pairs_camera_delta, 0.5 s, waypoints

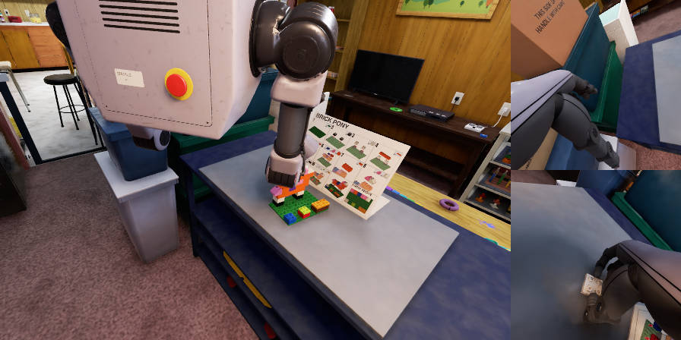R 100 40 1122, -5 84 54, -79 -37 49, 16, tips 16 24 108, 23 66 109, 5 43 74, -11 40 66, -27 38 60. L -294 -314 1007, -5 84 53, -27 50 -82, 96, tips 15 12 123, 26 -105 124, 5 -106 125, -16 -106 122, -40 -102 103. Base. Camera 642, 5 -84 -53

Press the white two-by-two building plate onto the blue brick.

R: position x=+0 y=-1 z=-1 grip=-3 thumb thumb_x=+0 thumb_y=+1 thumb_z=+0 index index_x=+0 index_y=-3 index_z=+0 middle middle_x=+0 middle_y=+0 middle_z=-3 ring ring_x=+0 ring_y=+0 ring_z=-3 little little_x=+0 little_y=+0 little_z=-3 | base forward=+0 left=+0 turn_left=+0.0
